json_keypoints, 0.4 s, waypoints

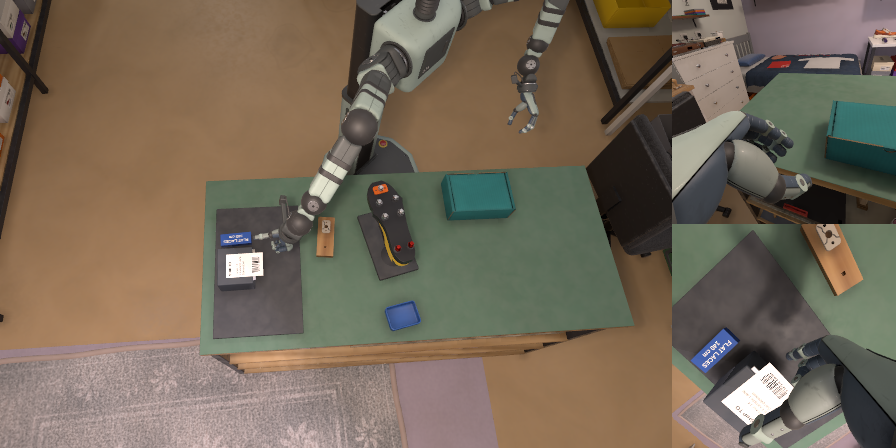R 146 -766 166, -59 -63 -50, 34 36 -87, 61, tips 13 -10 103, 13 89 104, 5 36 63, -9 34 56. L 446 129 160, 1 -67 -74, -100 0 -1, 34, tips 12 -16 104, 17 -62 106, 3 -62 106, -11 -63 102. Base. Camera 588 -1018 1492, -23 31 -92, 73 69 5
{"right": {"points": [216.3, -689.7, 226.1, 131.7, -780.4, 200.9, 159.4, -751.1, 131.2], "thumb": [12.9, -10.5, 103.2], "index": [12.9, 88.8, 103.9], "middle": [5.0, 36.5, 62.8], "ring": [-8.6, 33.9, 55.9]}, "left": {"points": [444.9, 208.9, 249.2, 419.3, 128.7, 159.6, 472.9, 128.7, 160.2], "thumb": [12.4, -16.2, 104.2], "index": [17.5, -62.4, 105.7], "middle": [3.4, -62.4, 105.6], "ring": [-10.8, -62.8, 102.3]}, "base": [0.0, 0.0, 0.000]}

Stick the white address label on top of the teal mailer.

{"right": {"points": [215.4, -689.9, 227.5, 130.6, -780.0, 201.0, 158.7, -750.6, 132.0], "thumb": [13.2, -10.1, 103.4], "index": [12.8, 89.1, 103.9], "middle": [5.1, 36.2, 63.6], "ring": [-8.6, 33.7, 56.6]}, "left": {"points": [444.2, 209.3, 249.4, 419.0, 129.1, 159.8, 471.8, 129.2, 160.5], "thumb": [12.6, -16.3, 104.6], "index": [17.4, -62.4, 105.7], "ring": [-10.8, -62.6, 102.2]}, "base": [1.0, -16.4, 0.043]}
